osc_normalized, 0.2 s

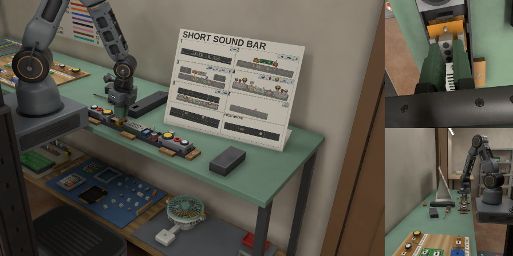R 274 -170 60, -1 17 -98, 100 3 0, 13. Base. Camera -635 -1152 695, 72 52 -46, 60 -80 4

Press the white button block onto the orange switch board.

[0.000, 0.000, -0.033, 0.000, 0.000, 0.000, 1.00, 0.000, 0.000, 0.000]
